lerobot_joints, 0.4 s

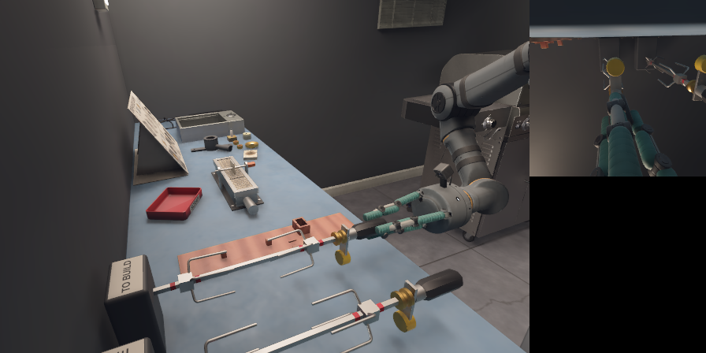R joints 60 46 112 117 -73 -94 120, 405 -238 99, 100 -1 0, 1 75 -66, 28. Torso joints 920. Base. Camera 771 156 448, -31 -85 -42, -93 36 -5
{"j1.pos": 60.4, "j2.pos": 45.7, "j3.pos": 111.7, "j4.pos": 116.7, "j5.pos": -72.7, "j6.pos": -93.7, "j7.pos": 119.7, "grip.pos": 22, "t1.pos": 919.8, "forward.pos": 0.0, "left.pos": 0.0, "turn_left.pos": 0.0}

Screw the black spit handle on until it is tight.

{"j1.pos": 61.1, "j2.pos": 44.2, "j3.pos": 111.3, "j4.pos": 117.1, "j5.pos": -72.0, "j6.pos": -93.8, "j7.pos": 146.5, "grip.pos": 36, "t1.pos": 919.9, "forward.pos": 0.0, "left.pos": 0.1, "turn_left.pos": 0.0}
